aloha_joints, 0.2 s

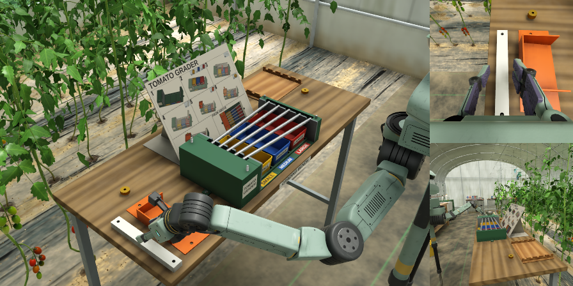R joints -93 77 56 65 93 79 36, 647 590 74, 68 0 -73, 0 -100 -1, 46. Torso joints 606. Base. Camera 4 1109 957, 51 -62 -59, -77 -63 0
[-1.627, 1.350, 0.977, 1.130, 1.615, 1.372, 0.625, 0.38, 0.606, 0.000, 0.000, 0.000]

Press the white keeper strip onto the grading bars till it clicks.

[-1.606, 1.323, 0.991, 1.111, 1.627, 1.338, 0.638, 0.38, 0.606, 0.000, 0.000, 0.000]
